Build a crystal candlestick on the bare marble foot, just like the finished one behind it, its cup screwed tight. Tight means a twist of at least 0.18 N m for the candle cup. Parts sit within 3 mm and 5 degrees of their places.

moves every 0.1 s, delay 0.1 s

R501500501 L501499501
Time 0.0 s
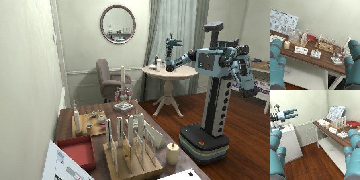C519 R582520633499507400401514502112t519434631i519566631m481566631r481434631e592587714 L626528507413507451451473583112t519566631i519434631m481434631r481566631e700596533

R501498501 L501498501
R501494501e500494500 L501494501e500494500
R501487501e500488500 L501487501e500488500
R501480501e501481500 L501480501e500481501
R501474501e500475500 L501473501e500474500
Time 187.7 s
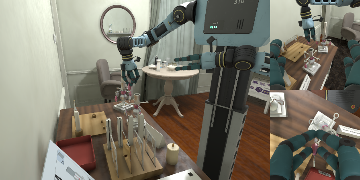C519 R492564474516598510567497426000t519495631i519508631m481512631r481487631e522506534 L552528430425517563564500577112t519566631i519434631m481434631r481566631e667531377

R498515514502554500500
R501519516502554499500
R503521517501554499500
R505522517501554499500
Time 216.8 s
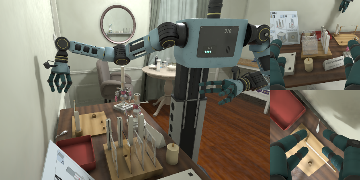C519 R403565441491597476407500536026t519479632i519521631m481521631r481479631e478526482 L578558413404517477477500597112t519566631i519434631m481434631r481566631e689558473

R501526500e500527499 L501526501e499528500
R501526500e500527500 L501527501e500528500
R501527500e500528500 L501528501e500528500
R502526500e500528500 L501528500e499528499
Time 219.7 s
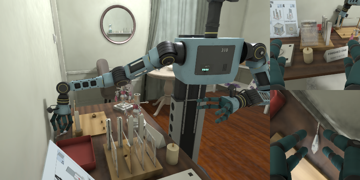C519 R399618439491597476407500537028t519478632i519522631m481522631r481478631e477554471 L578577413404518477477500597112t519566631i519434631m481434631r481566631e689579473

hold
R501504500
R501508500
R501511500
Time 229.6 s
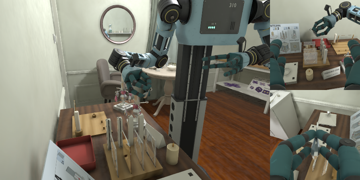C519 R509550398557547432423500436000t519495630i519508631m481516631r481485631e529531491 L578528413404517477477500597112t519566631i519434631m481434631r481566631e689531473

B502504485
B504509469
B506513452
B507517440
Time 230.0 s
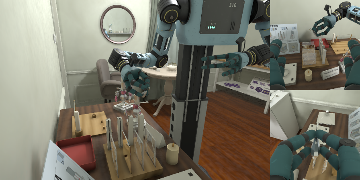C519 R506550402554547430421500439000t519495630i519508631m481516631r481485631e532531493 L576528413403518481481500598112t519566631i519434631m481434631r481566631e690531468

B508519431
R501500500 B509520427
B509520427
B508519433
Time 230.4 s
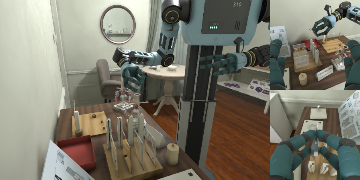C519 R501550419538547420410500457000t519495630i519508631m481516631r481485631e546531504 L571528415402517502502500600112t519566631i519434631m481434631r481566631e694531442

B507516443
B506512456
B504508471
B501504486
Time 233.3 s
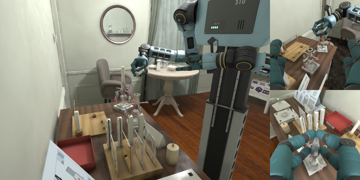C519 R500550478479547414403500524000t519495630i519508631m481516631r481485631e588531517 L553528431425517564565500576112t519566631i519434631m481434631r481566631e668531378

R503501498498500501500e506487519
R509507494493501503500e514491505
R516514488486502505500e522494489
R523521482479503508500e527499473
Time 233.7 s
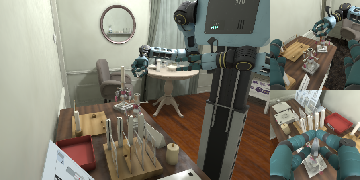C519 R502551477478543413403499524000t519495630i519508631m481516631r481485631e589528522 L553528431425517564565500576112t519566631i519434631m481434631r481566631e668531378

R523524478474504510500e522501471
R511524479471504512500e505508474
R495523483472504512500e487516478
R482522488476504510500e472520482
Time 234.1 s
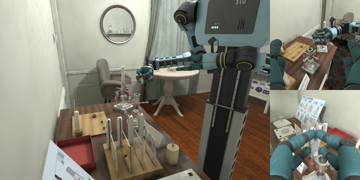C519 R507558470471509405404496529000t519495630i519508631m481516631r481485631e595530512 L554528431425517564565500576112t519566631i519434631m481434631r481566631e668531378

R478522492482503507500
R483522496489502505500
R491521498
R497514499498501501500
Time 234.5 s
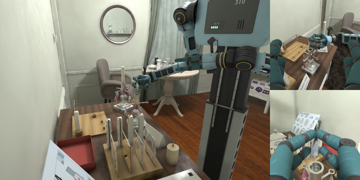C519 R501565468468491406405495532000t519495630i519508631m481516631r481485631e587535508 L553528431425518564565500576112t519566631i519434631m481434631r481566631e668531378

hold
hold
hold
hold
hold
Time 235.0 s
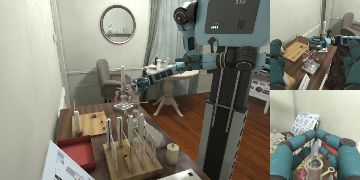C519 R501567468468491406406495533000t519495630i519508631m481516631r481485631e584536507 L553528431425517564565500576112t519566631i519434631m481434631r481566631e668531378

R501503502498499501500
R501506503496499503500
R501508503
R501508502497500502500
R501508501
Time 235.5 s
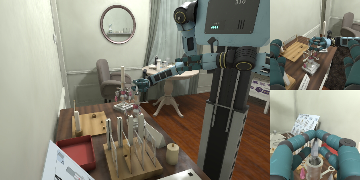C519 R501569469469487406406494532000t519495630i519508631m481516631r481485631e582537507 L553528431425517564565500576112t519566631i519434631m481434631r481566631e668531378

R501508500m500494498
Rt500497500i500501499m500497498r500503498
R500503499t500488500i500509500m500503499r500497499
Rt500482501i500515501m500507500r500493500
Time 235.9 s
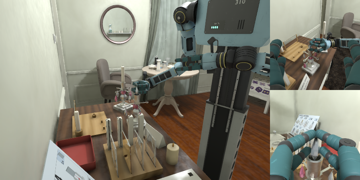C519 R501571469469485406406494532000t519495630i519508631m481516631r481485631e580537507 L553528431425517564565500576112t519566631i519434631m481434631r481566631e668531378

Ri500514501m500507500r500492500
Ri500509500
Rr500497500
Ri500501500m500501500
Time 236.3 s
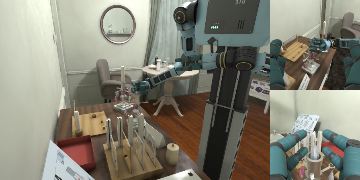C519 R501572468469486406406494532028t519478631i519522631m481522631r481478631e580537507 L553528431425517564565500576112t519566631i519434631m481434631r481566631e668531378

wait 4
R502489504501500500500
R504478507503500499500t500501500i500499500m500499500r500501500
R504469509510502498500t500505499i500494499m500494499r500506499
R504466507518503495500t500503500i500497500m500497500r500503500
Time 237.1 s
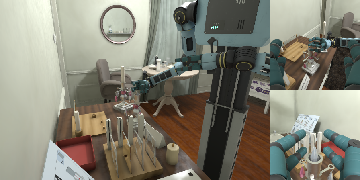C519 R501568470468488406406494532030t519477631i519523631m481523631r481477631e584536508 L553528431425517564565500576112t519566631i519434631m481434631r481566631e668531378

R502468503528505492500t500504499i500495499m500495499r500505499
R501472498536507490500t500500501i500500501m500500501r500500501
R499480493542508488500t500499500i500501500
R498487490543509487500t500499500m500501500e516481523
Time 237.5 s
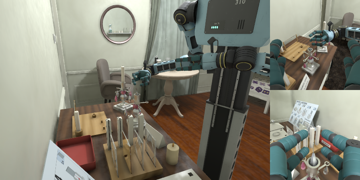C519 R502559470464522409407491535022t519481631i519519631m481519631r481481631e596528514 L553528431425517564565500576112t519566631i519434631m481434631r481566631e668531378

R497493490538508488500i500501500e503490519
R496498491531507490500
R496502493526506491500
R496505492525506490500
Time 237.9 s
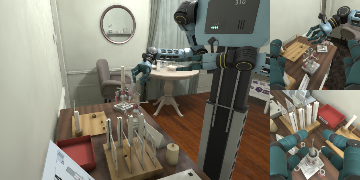C519 R501558468463558428408488537024t519480631i519520631m481520631r481480632e597526519 L554528431425517564565500576112t519566631i519434631m481434631r481566631e668531378

R496508489531506487500
R496511487537507483500
R494512486542509480500
R492512487543510479500
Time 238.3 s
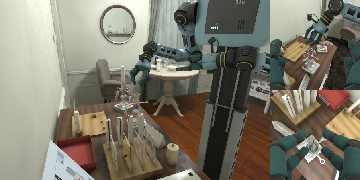C519 R500562464471586458409488539024t519480631i519520631m481520631r481480632e580534518 L554528431425517563564500576112t519566631i519434631m481434631r481566631e668531378

R492510489539509481500
R493507489532507484500e423509474
R496505490525505486500e416489502
R498505493520504488500e413474518
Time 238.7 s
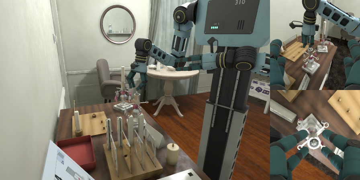C519 R498566461486599495410489543024t519480631i519520631m481520631r481480632e560538511 L553528431425518563564500576112t519566631i519434631m481434631r481566631e668531378

R499505498516504490500e423467522
R499504502510503493500e451475513
hold
hold
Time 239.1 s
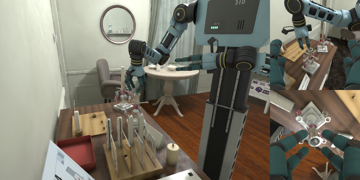C519 R497567459496599517411489544024t519480631i519520631m481520631r481480632e535530515 L553528431425517563564500576112t519566631i519434631m481434631r481566631e668531378

R502499500
hold
hold
hold
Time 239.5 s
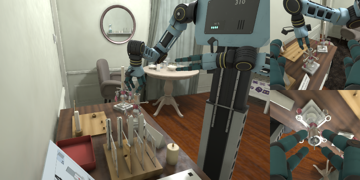C519 R497568459498598517411490545024t519480631i519520631m481520631r481480632e533529516 L553528431425517564565500576112t519566631i519434631m481434631r481566631e668531378

R500509501e497497503
R500518501501501500500e494494506
R501522502e495494506
R501519502
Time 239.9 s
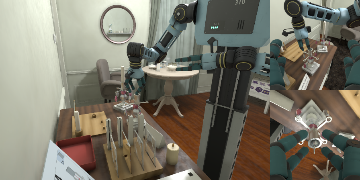C519 R497571460498598518411490545024t519480631i519520631m481520631r481480632e533529517 L553528431425517564565500576112t519566631i519434631m481434631r481566631e668531378

hold
R501505501
hold
hold
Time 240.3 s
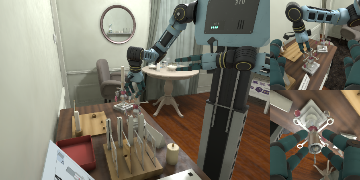C519 R497575460498598518411490545024t519480631i519520631m481520631r481480632e532528518 L553528431425517564565500576112t519566631i519434631m481434631r481566631e668531378

hold
Rt500505500i500495500m500496500r500506499
hold
Ri500495500r500506499
Rt500505500i500495500m500496500r500505500
Rt500505500i500495500m500496500r500504500
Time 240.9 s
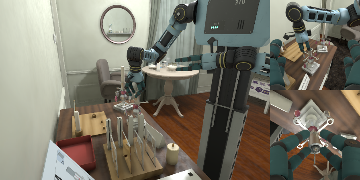C519 R497575460498598518411490545016t519484631i519516631m481517631r481485631e532528518 L553528431425517564565500576112t519566631i519434631m481434631r481566631e668531378

Rt500505500i500495500m500496500r500504500
Rt500505500i500495500m500496500r500505500
Rt500505500i500495500m500496500
Rt500505500i500495500m500501500r500499500
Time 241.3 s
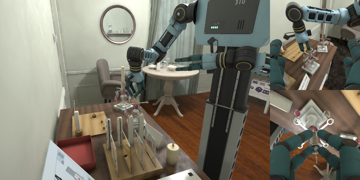C519 R497575460498598518411490545005t519490631i519511631m481513631r481489631e532528518 L553528431425517564565500576112t519566631i519434631m481434631r481566631e668531378

Rt500504500i500495500m500501500r500499500
Rt500501499i500497498m500496498r500505498
Rt500503498i500495497m500492498r500509497
Rt500502498i500496497m500494498r500507497
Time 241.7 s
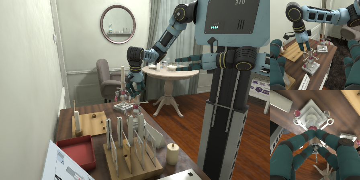C519 R497575460498598518411490545000t519494631i519507632m481513631r481489631e532528518 L553528431425517564565500576112t519566631i519434631m481434631r481566631e668531378

Rt500503499i500496498m500494498r500507498
Rm500494498
hold
R501498500
R500490498e492495500
R500480496e485491501
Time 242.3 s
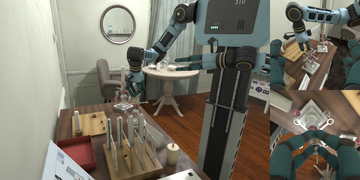C519 R497575460498598518411490545000t519494631i519507630m481512631r481490631e532528518 L553528431425517564565500576112t519566631i519434631m481434631r481566631e668531378

R501470496499502500500e481486503
R504466497498505500500e482484507
R513465504494513502500e493485518
R525470511490521504500e512491528
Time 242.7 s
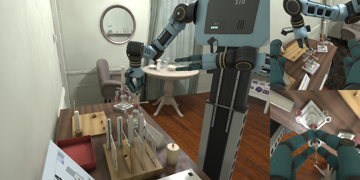C519 R497567459498598517412490547000t519494631i519507630m481512631r481491631e527524519 L553528431425517564565500576112t519566631i519434631m481434631r481566631e668531378

R537491518486529506500e540498539
R545517523485534508500
R548539525485537510500
R548551526487536511500t500502499
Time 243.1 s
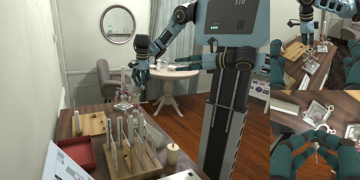C519 R508565464495600502433495574000t519494631i519507630m481512631r481491631e543522534 L553528431425517564565500576112t519566631i519434631m481434631r481566631e668531378

R545555524489534512500
R541556522491530512500e580485517
R531553516494522510500e559489507
R519549510496514507500e536496498
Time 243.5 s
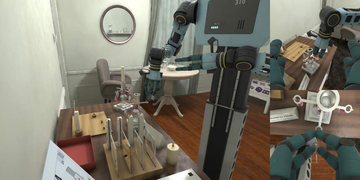C519 R520580470483598495462499592000t519494631i519507630m481512631r481491631e564520541 L553528431425517564565500576112t519566631i519434631m481434631r481566631e668531378

R506542503e515504493
R495534499e501509491
R485521496e491511491
R479509495e486511491
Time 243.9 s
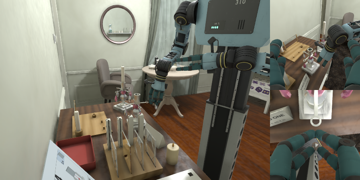C519 R524595473477597494474500596000t519494631i519507630m481512631r481491631e573520540 L554528431425517564565500576112t519566631i519434631m481434631r481566631e668531378

R476499494e484510493
R477494494t500501499i500497499e484508494
R484494496
R492496498
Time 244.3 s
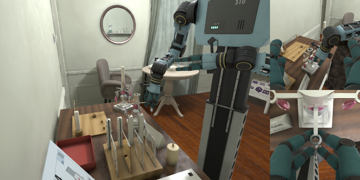C519 R517597471477597494474500596000t519494630i519507630m481512631r481491631e568523537 L553528431425517564565500576112t519566631i519434631m481434631r481566631e668531378

hold
R500499500
Rt500502499
hold
R500499500501503500500
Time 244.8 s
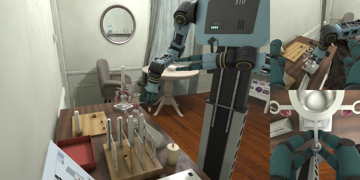C519 R514596470477597493474500596000t519494630i519507630m481512631r481491631e567524537 L553528431425517564565500576112t519566631i519434631m481434631r481566631e668531378

R498498500502507501500
R496497499503509501500i500496499
R494497498
R494499498
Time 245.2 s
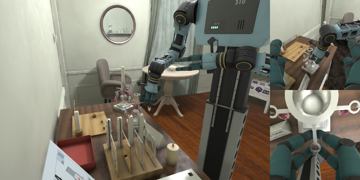C519 R513595470476597498481498598000t519494630i519506631m481512631r481491631e567526534 L553528431425517564565500576112t519566631i519434631m481434631r481566631e668531378

R496501499t500503499i500495498m500492498r500508497
R498504500t500504499
R500506500
R501506501m500492497
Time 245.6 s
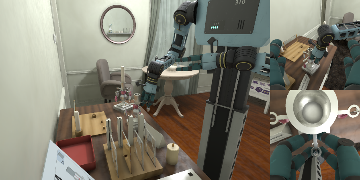C519 R512596470476597498482497598000t519494630i519506630m481512631r481491631e567527533 L553528431425517564565500576112t519566631i519434631m481434631r481566631e668531378

hold
hold
R501500500
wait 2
R501500500t500502499i500496498m500494497r500506497
R501501500m500494497
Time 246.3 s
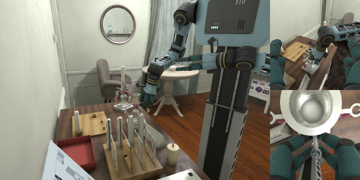C519 R512597470475597498482497598000t519494630i519506631m481512631r481490631e567527533 L553528431425517564565500576112t519566631i519434631m481434631r481566631e668531378

R501502500i500497498m500494497
R501503500t500502499m500495498r500506498
R501503500t500497500i500502500m500498499r500502499
R500503501t500489501i500510501m500506500r500493500
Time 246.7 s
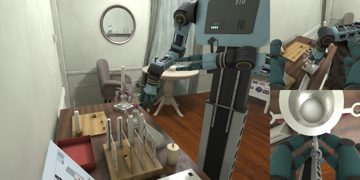C519 R512598470475597498482497598000t519494630i519507630m481512631r481490631e567527533 L553528431425517564565500576112t519566631i519434631m481434631r481566631e668531378

Rt500484501i500516501m500511500r500488500
Rm500511500r500487499
Rt500492500r500491500
hold
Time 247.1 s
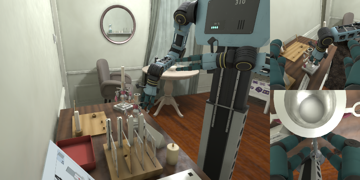C519 R512599470476597498482497598023t519480631i519519631m481520631r481481631e567527532 L553528431425517564565500576112t519566631i519434631m481434631r481566631e668531378

Rm500501500
hold
hold
hold
